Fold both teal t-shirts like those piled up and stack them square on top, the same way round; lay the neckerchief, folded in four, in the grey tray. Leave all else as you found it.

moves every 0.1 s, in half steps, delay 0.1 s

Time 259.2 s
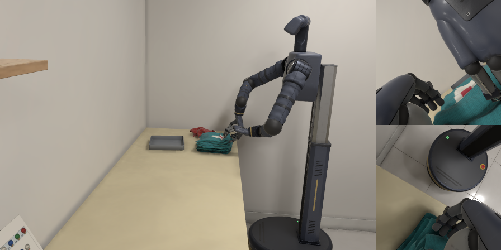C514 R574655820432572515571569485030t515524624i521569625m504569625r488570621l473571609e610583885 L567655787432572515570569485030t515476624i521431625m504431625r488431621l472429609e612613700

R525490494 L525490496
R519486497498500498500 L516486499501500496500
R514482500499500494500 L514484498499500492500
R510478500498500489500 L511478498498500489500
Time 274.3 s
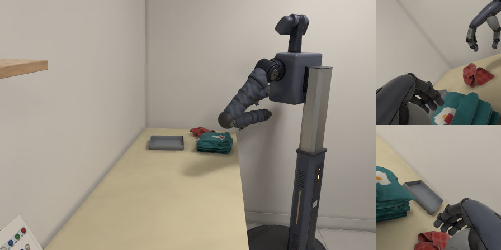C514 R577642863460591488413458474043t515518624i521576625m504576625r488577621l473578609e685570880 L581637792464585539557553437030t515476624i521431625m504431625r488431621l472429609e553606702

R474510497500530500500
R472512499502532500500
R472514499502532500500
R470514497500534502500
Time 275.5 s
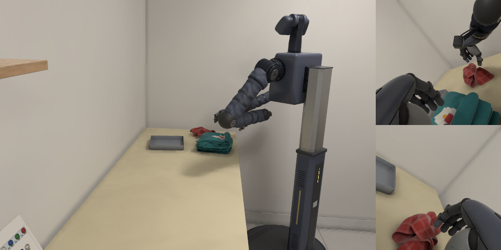C514 R558651863462591518419458540043t515518624i521576625m504576625r488577621l473578609e668589869 L581637792464585539557553437030t515476624i521431625m504431625r488431621l472429609e553606702

R470512497502532500500
R472512499500530500500
R474512499500528500500
R476510498500526500500
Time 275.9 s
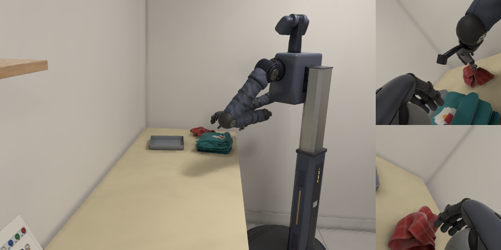C514 R552654863468591527431458558043t515518624i521576625m504576625r488577621l473578609e658595861 L581637792464585539557553437030t515476624i521431625m504431625r488431621l472429609e553606702

R478510496500524500500
R480508499502522500500e457506468
R482508499502518500500
R488504500500512500500
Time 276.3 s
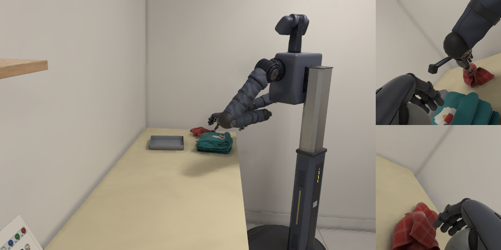C514 R547656863473591533443458570043t515518624i521576625m504576625r488577621l473578609e648598853 L581637791464585539557553437030t515476624i521431625m504431625r488431621l472429609e553606702

hold
hold
hold
hold
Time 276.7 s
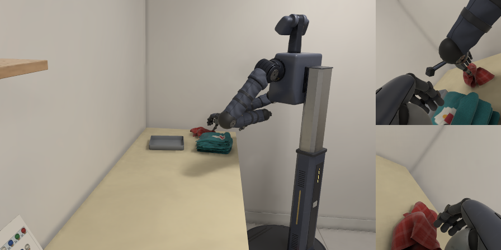C514 R545657863475591534447458573043t515518624i521576625m504576625r488577621l473578609e645599850 L581637792464585539557553437030t515476624i521431625m504431625r488431621l472429609e553606702

R492508509
R485514518
R480518523
R481520525
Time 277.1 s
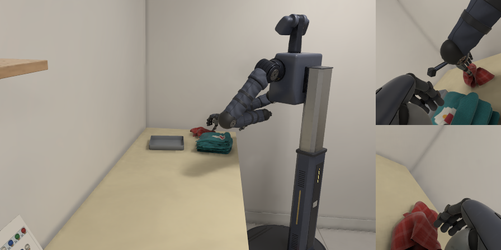C514 R544658865475591534446458573043t515518624i521576625m504576625r488577621l473578609e644599849 L581637791464585539557553437030t515476624i521431625m504431625r488431621l472429609e553606702

R486520524
R489520518
R492520511
R495520505
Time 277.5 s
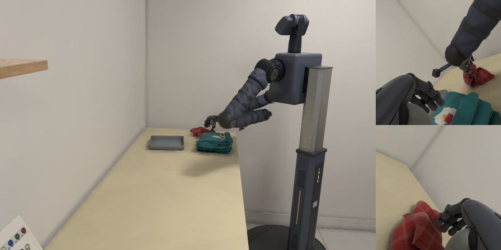C514 R540663870475591534446458573043t515518624i521576625m504576625r488577621l473578609e640598846 L581637792464585539557553437030t515476624i521431625m504431625r488431621l472429609e553606702

R497516504
R497512504
R497508506
R497504508
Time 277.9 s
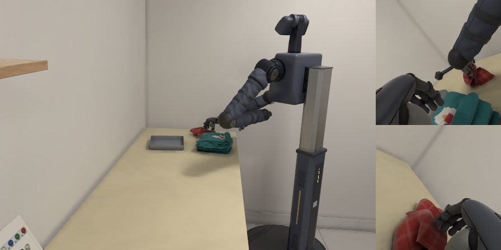C514 R539666871475591534446458573043t515518624i521576625m504576625r488577621l473578609e638599843 L581637791464585539557553437030t515476624i521431625m504431625r488431621l472429609e553606702

R497500508
R495498507
R497500508
R497500508
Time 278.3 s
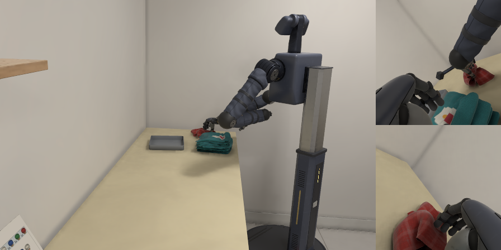C514 R539667872475591534446458573043t515518624i521576625m504576625r488577621l473578609e637599842 L581637792464585539557553437030t515476624i521431625m504431625r488431621l472429609e553606702

hold
hold
hold
R500502498504502503500
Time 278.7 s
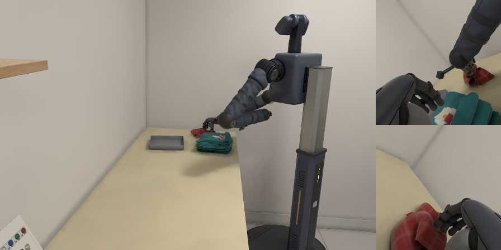C514 R538667873475591534446458573043t515518624i521576625m504576625r488577621l473578609e636598842 L581637792464585539557553437030t515476624i521431625m504431625r488431621l472429609e553606702

R501502496507502505500
R501504494511500506500
R501504496513500508500
R501502496514500511500
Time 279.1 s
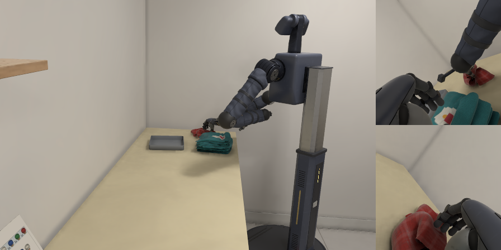C514 R538667873472587540449451571043t515518624i521576625m504576625r488577621l473578609e636599840 L581637792464585539557553437030t515476624i521431625m504431625r488431621l472429609e553606702

R501500496514500511500
R500502500509500508500
R497502504
R495500507
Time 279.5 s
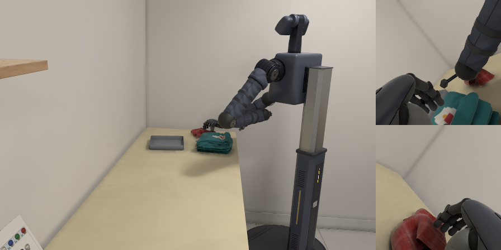C514 R538668873466582546452443566043t515518624i521576625m504576625r488577621l473578609e635601837 L581637791464585539557553437030t515476624i521431625m504431625r488431621l472429609e553606702

R494498509
R494500509
R495500507
hold
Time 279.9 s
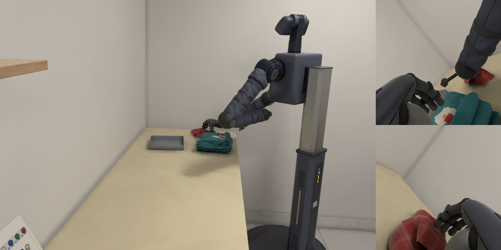C514 R537668874466582546452443566043t515518624i521576625m504576625r488577621l473578609e634600836 L581637792464585539557553437030t515476624i521431625m504431625r488431621l472429609e553606702

hold
R500500500
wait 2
R500500498t500506500i500495500m500495500r500495500l500494500
R502500498
R505502497t500506500i500495500m500495500l500494500
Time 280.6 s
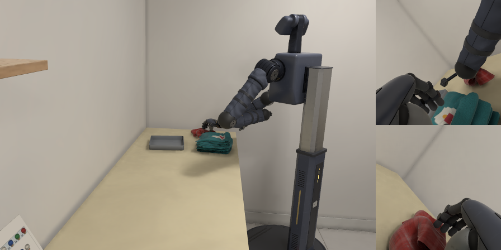C514 R536668874466582546452443566038t515520625i521573625m504573625r488574621l473575609e633600835 L581637792464585539557553437030t515476624i521431625m504431625r488431621l472429609e553606702

R505502497t500505500i500495500m500495500r500496500l500495500
R503502496t500504500i500495500m500495500r500496500l500495500
R503500496t500504500i500495500m500495500r500496500l500495500
R503500496t500505500i500495500m500495500r499496500l500495500
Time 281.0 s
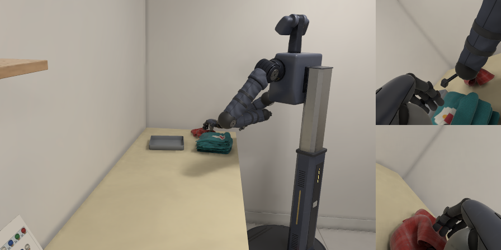C514 R537668874466582546452443566026t515526625i521567625m504567625r488569621l473568609e634600835 L581637792464585539557553437030t515476624i521431625m504431625r488431621l472429609e553606702

R503500496t500505500i500495500m500495500r499496500l500496500
R505502497t500505500i500495500m500495500r500496500l500496500
Rt500505500i500495500m500495500r500496500l500496500
R503500496t500505500i500495500m500495500r500496500l500496500
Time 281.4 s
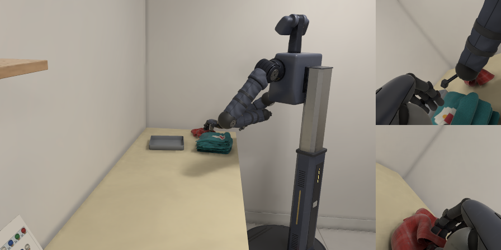C514 R538668873466582546452443567014t515532625i521561625m504561625r487564621l473563609e635601836 L581637792464585539557553437030t515476624i521431625m504431625r488431621l472429609e553606702

R503500496t500505500i500495500m500495500r500496500l500496500
Rt500505500i500495500m500494500r500496500l500496500
R502500498t500505500i500494500m500494500r500496500l500496500
Rt500505500i500494500m500494500r500496500l500496500
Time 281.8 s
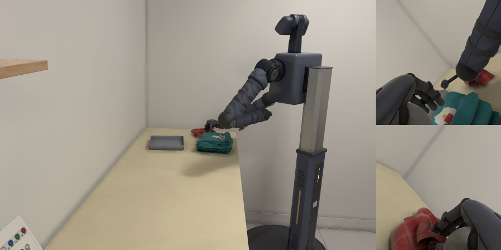C514 R538668872466582546452443566002t515538625i521555626m504554626r487559621l473558609e635601836 L581637792464585539557553437030t515476624i521431625m504431625r488431621l472429609e553606702

R502500498t499506500i500494499m500494499r500495500l500496500
Rt500508499i500493498m500494499r500495500l500496500
Rt500509497i499494498m500496498r500492500l500494500
Rt501522492i498488495m501492496r500493500
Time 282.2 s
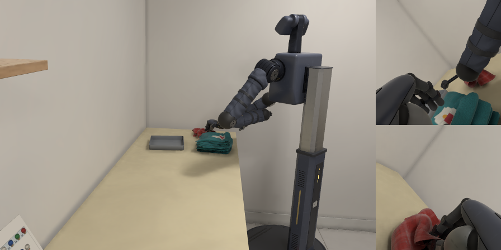C514 R538668872466582546452443567000t515538626i522552626m503552627r487553621l473553609e636601836 L581637792464585539557553437030t515476624i521431625m504431625r488431621l472429609e553606702

Rt503532485i498482492m501489494
Rt504536483i498480491m501488494
hold
Rm503489494
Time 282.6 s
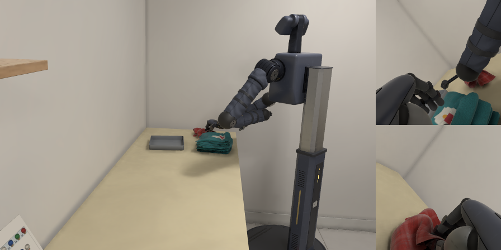C514 R538668872466582546452443567000t515539626i520552626m502551626r487547621l473549609e636601836 L581637792464585539557553437030t515476624i521431625m504431625r488431621l472429609e553606702

hold
hold
R502494502498498498500e503492517
R503486505496496497500
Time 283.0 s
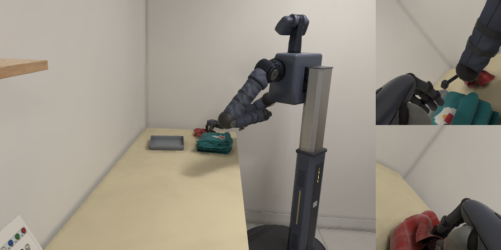C514 R538668872466582546452443567000t516539626i522552626m506552627r487547621l473549609e636601836 L581637792464585539557553437030t515476624i521431625m504431625r488431621l472429609e553606702

R505480507497494495500
R507478507495494495500
R506474509494494497500
R507474507494492497500
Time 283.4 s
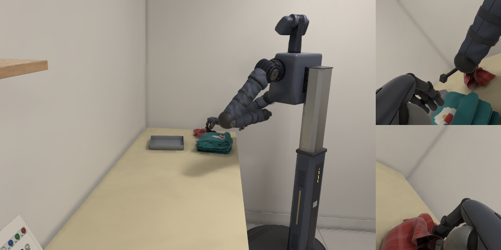C514 R539664873467585542447447566000t516539626i522552626m506552627r487547621l473549609e639599844 L581637792464585539557553437030t515476624i521431625m504431625r488431621l472429609e553606702

R507478505495492495500
R505482505
R502490502498498500500
hold
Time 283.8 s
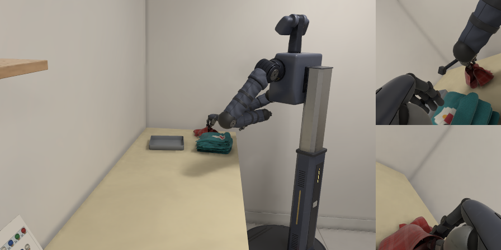C514 R541660874467586538444450565000t516539626i522552626m506552627r487547621l473549609e643597850 L581637792464585539557553437030t515476624i521431625m504431625r488431621l472429609e553606702

hold
hold
hold
R503494505500498498500 Lt500502500i500498500m500498500r500498500l501498500
R504490511498496498500
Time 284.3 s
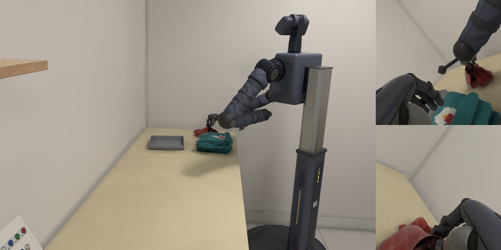C514 R541660874467587538443450565000t516539626i522552626m506552627r487547621l473549609e644597851 L581637792464585539557553437030t515476624i521431625m504431625r488431621l472429609e553606702

R505486515498494498500
R507486516498494498500
R507482517498494498500
R507482519496494497500 L500500502
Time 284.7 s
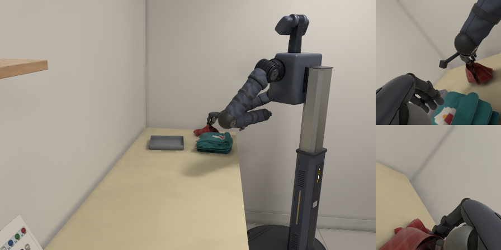C514 R542657877467588535440452564000t516539626i522552626m507552627r487547621l473549609e646595854 L581637792464585539557553437033t515478624i521429625m504429625r488429621l473427609e553606702

R507482519496492497500 L500500510498500498500
R511482520496492497500 L502498521
R510480522496490497500 L503498529496498497500
R510480524496490497500e516474527 L500500535495496495500e506514538
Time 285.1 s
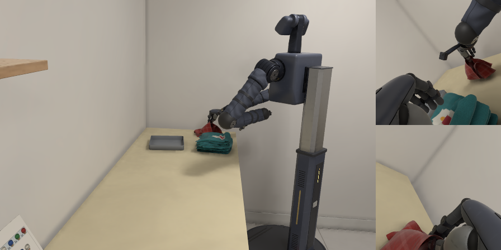C514 R544653882467589531435455561000t516539626i522552626m507552627r487547621l473549609e650592860 L581637794465586538558552437033t515478624i521429625m504429625r488429621l473427609e553607704

R510482524496492497500 L499500538497496495500e505514541
R510482524496492497500 L499498540497496495500e507514542
R512484524497490495500 L501498541495496495500e511514543
R512484524499490496500 L499498542495494495500e510512544
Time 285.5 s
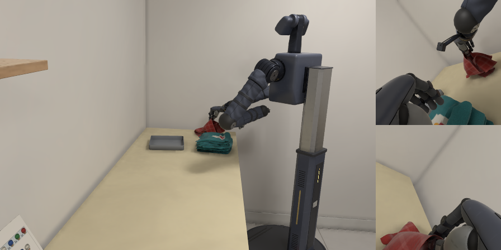C514 R546649887467591527430458558000t516539626i522552626m507552627r487547621l473549609e654587865 L582637803467588534562547437033t515478624i521429625m504429625r488429621l473427609e555610712

R512486522498488498500 L498500544495494495500
R514486527496488497500 L498500548495496495500
R514486527497490495500 L497498550493496495500
R512486526499490496500 L498498548493496493500
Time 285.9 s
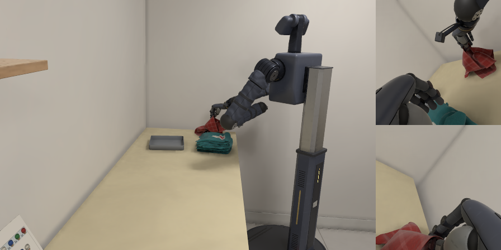C514 R549646892468592522424461552000t516539626i522552626m507552627r487547621l473549609e658582870 L581637813470591529566542437033t515478624i521429625m504429625r488429621l473427609e558613722

R514488525499488496500 L496498548495494493500
R514488525498488498500 L494500548495494493500
R516488525498490498500 L494502548495494493500e510500548
R514490525498490498500 L494506548495494493500
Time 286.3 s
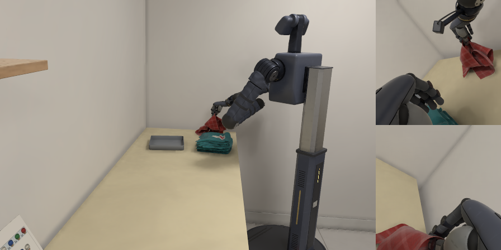C514 R552643897468593519419463546000t516539626i522552626m507552627r487547621l473549609e661577874 L580637823474594524570535438033t515478624i521429625m504429625r488429621l473427609e561615732

R514490523499490496500 L492510547495492493500
R513492520499490496500 L490512545495492493500
R513492520498490498500t503533484 L490512543495494495500
R513492520496490497500 L489514541495494495500
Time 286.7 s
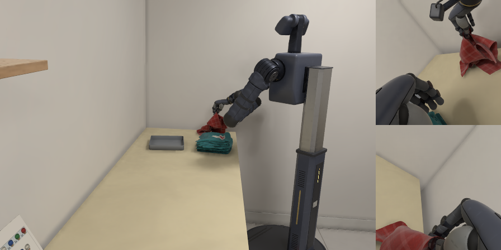C514 R555641902469594515415466540000t516540625i522551626m507553627r487547621l473549609e662571876 L579640833477596518575529441033t515478624i521429625m504429625r488429621l473427609e564615742

R513494520498492498500 L489514539497494495500
R511494518498492498500 L488514536497496495500e507492530
R511496516498492498500 L490516533497496495500e505492529
R509494516498494498500 L491514531497496495500
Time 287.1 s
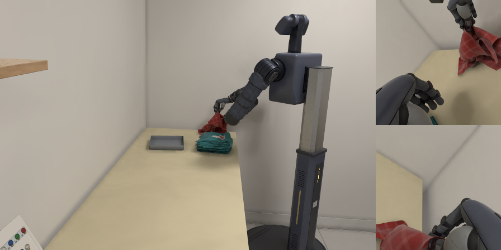C514 R558640906470595512412468535000t516540625i522551626m507553627r487547621l473549609e662565878 L576643842480597514579524443033t515478624i521429625m504429625r488429621l473427609e567614749

R510498512499494496500 L491512527499496496500
R506496511500494498500 L492508521499496496500
L496506510
L499502504
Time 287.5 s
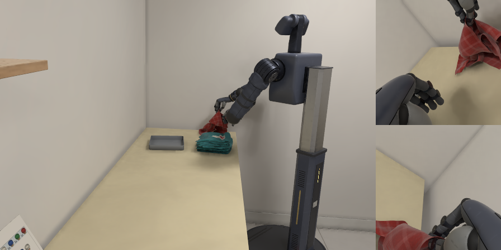C514 R559640909471595510410469531000t516540625i522551626m507553627r487547621l473549609e660560879 L575646847483598512581521445033t515478624i521429625m504429625r488429621l473427609e569613754

hold
hold
hold
hold
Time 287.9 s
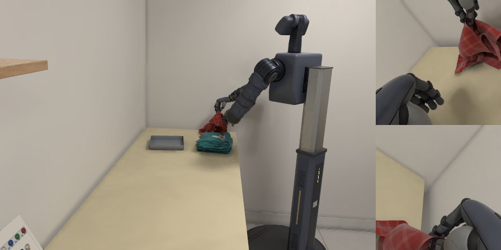C514 R559640909471595510410469531000t516540625i522551626m507553627r487547621l473549609e660560879 L575646847483598512581521445033t515478624i521429625m504429625r488429621l473427609e569613755

R502500500
R502498500 L500498498
R503490496 L499492492502504502500
R501480492502502502500 L498486486503510505500
R502470490501504504500 L498482479505514505500
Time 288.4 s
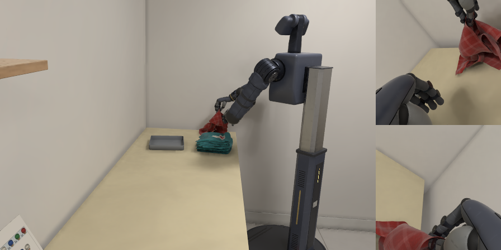C514 R560638909471595511410469531000t516540625i522551626m507553627r487547621l473549609e661559879 L575645846482597513580522444033t515478624i521429625m504429625r488429621l473427609e568613754

R504468487501504504500 L496480475507516505500
R504464487503506507500 L497478471509516506500
R505462485503506507500 L497478471509518508500
R507458485501506506500 L495476471509520508500
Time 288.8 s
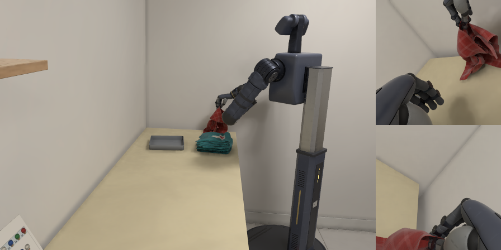C514 R560631906467594513413465534000t516540625i522551626m507552627r487547621l473549609e668560881 L574640841480596521571529436033t515478624i521429625m504429625r488429621l473427609e562612746

R507456485503506507500e525490506 L496476467509520508500e460484452
R507456483503506507500e528494505 L496476465510522510500
R505452481503506507500e524496504 L494476462510524510500
R508452479503506507500 L493478460511524508500
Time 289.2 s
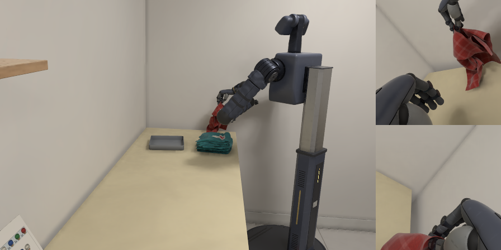C514 R561621903463592517416460537000t516540625i522551626m507552627r487547621l473549609e674559882 L573635834477592531558539428033t515478624i521429625m504429625r488429621l473427609e554609735

R508450477503506507500 L493480460511524508500
R508452477503506507500 L495482459512524510500
R508452477503506507500 L493484458512524510500
R508452477503506507500 L491486458513524506500
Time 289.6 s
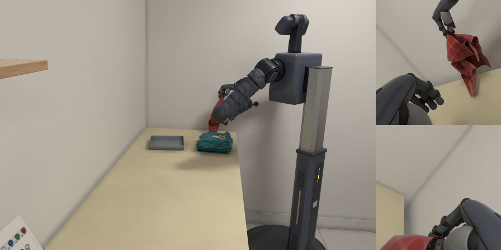C514 R563610898460589521421455540000t516540625i522551626m507552627r487547621l473549609e679558883 L571630826478587543541549423033t515478624i521429625m504429625r488429621l473427609e546604721

R508450477503506505500 L491486456516526503500
R508452475503506505500e508480503 L490488456516526503500
R509452473503506505500e506480503 L487488457516524503500
R510454475501506504500 L487490459516522501500
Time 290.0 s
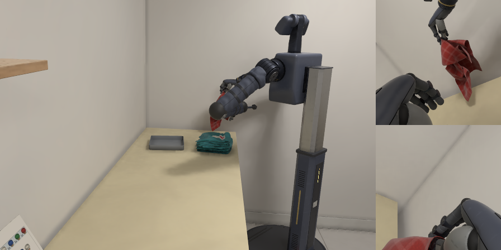C514 R565600893457587525424450543000t516540625i522551626m507552627r487547621l473549609e682556883 L569627817484581556524559423033t515478624i521429625m504429625r488429621l473427609e541595704

R510456477501506504500 L487490459516522501500
R510458477503506505500 L487492461514522502500e501456439
R510460475503506505500 L487494461514522502500e503460446
R508462477503506505500 L486494463514520502500
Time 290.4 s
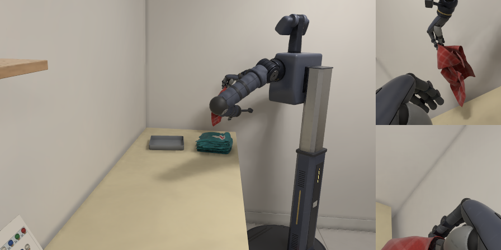C514 R567590888456585529428447545000t516540625i522551626m507552627r487547621l473549609e684553884 L567625809494574567511567427033t515478624i521429625m504429625r488429621l473427609e540585689

R508464477501506504500 L486496465512520502500
R506466479501504504500 L487498467510518502500
R507470481502504502500 L489500472510516502500
R509474483502504502500 L490498476510514502500
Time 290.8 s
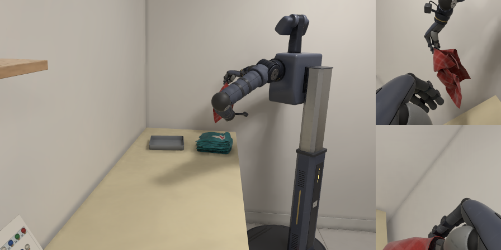C514 R568582883454583532432444547000t516540625i522551626m507552627r487547621l473549609e684552884 L564624801502568573499573432033t515478624i521429625m504429625r488429621l473427609e542579680

R507478485502502502500 L492498478508512501500
R503486492 L496500487506508499500
R501494496 L499500496502504498500
hold
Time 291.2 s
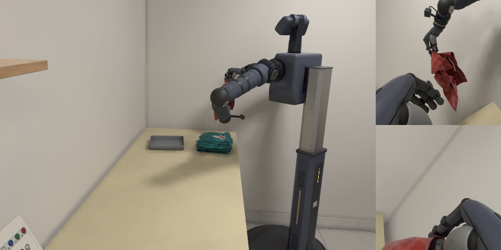C514 R570578881454582533433443548000t516540625i522551626m507552627r487547621l473549609e684551884 L563624797508564576494577436033t515478624i521429625m504429625r488429621l473427609e540574678

hold
L502498500
hold
hold
hold
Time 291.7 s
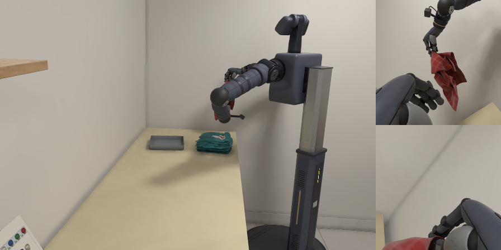C514 R570578881454582533433443548000t516540625i522551626m507552627r487547621l473549609e684550884 L563623798508564576494577436033t515478624i521429625m504429625r488429621l473427609e540573678

hold
hold
hold
R500500500 B498500499
B492500499
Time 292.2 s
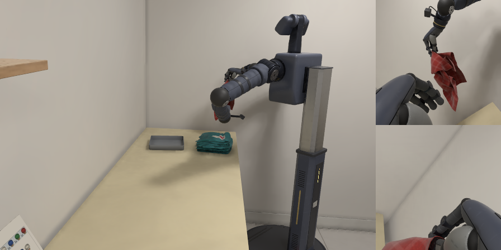C514 R570578881454582533433443548000t516540625i522551626m507552627r487547621l473549609e684551884 L563623798508564576494576436033t515478624i521429625m504429625r488429621l473427609e540573678

B483500500
B473500500
B464500500
B456500500
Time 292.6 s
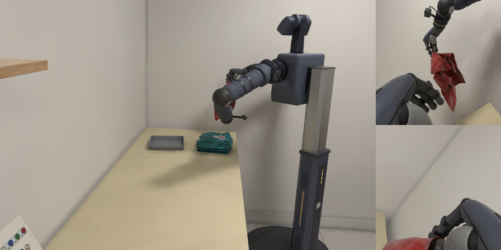C514 R574579877454582533433443548000t516540625i522551626m507552627r487547621l473549609e689551879 L567624793508565576494576436033t515478624i521429625m504429625r488429621l473427609e545573674

B450500500
B444500500
B439500500
B435500500
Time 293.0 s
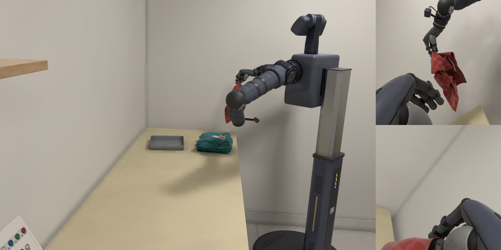C514 R589579861454582533433443548000t516540625i522551626m507552627r487547621l473549609e704551864 L582624778508564576494576436033t515478624i521429625m504429625r488429621l473427609e560573658

B432500500
B431500500
B431500500
B432500500
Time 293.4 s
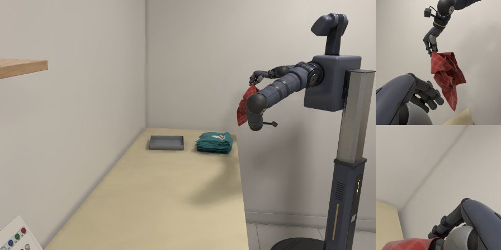C514 R610578839454582533433443548000t516540625i522551626m507552627r487547621l473549609e724551842 L603623756508564576494577436033t515478624i521429625m504429625r488429621l473427609e580573637

B435500500
B439500499
B443500499
B449500500
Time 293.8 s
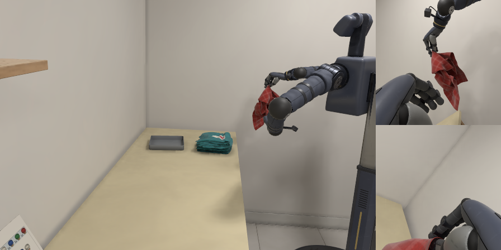C514 R630578819454582533433443548000t516540625i522551626m507552627r487547621l473549609e744551822 L623623736508564576494577436033t515478624i521429625m504429625r488429621l473427609e600573617

B456500500
B464500500
B473500500
B482500500
